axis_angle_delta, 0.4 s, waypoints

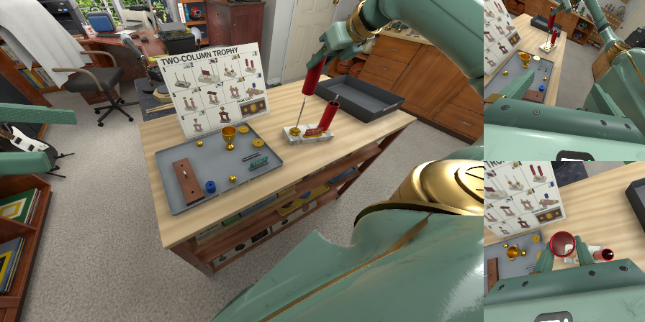R 473 -528 285, 64 -12 -76, -18 -98 0, 38. L 429 58 327, -17 -92 -37, -98 12 15, 110. Camera 171 -45 455, 53 -38 -76, -58 -82 0

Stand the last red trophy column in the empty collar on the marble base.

right position: 0.2 0.2 -11.0; gripper: 2.8
left position: 0.0 0.0 0.0; rotation: 0.37 -0.85 -0.38 0.1
